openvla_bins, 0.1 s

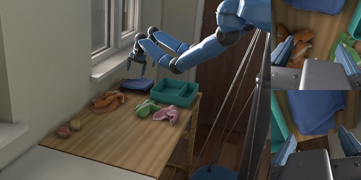R 76 -190 2234, -20 91 36, -91 -31 28, 94. L 1 -122 2062, -15 86 49, 90 32 -28, 94. Base. Camera 875, 4 -92 -39

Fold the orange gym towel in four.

128 128 128 128 128 128 255 128 128 128 128 128 128 254 128 148 129
